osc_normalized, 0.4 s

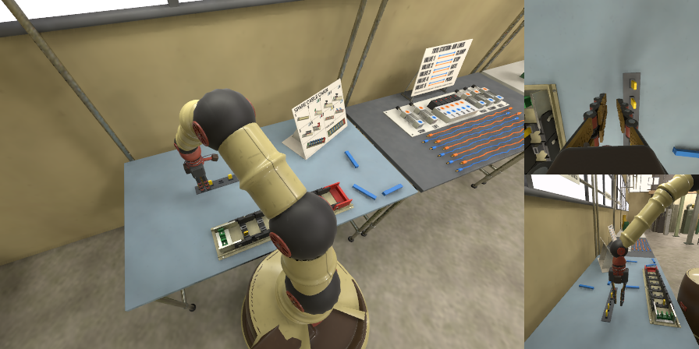R 617 53 924, -1 0 -100, 97 -24 -1, 20. Base. Camera 38 149 1732, 47 -35 -81, -59 -81 0

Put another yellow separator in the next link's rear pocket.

[0.317, 0.048, -0.075, -0.002, 0.006, 0.001, 0.70, 0.000, 0.000, 0.000]
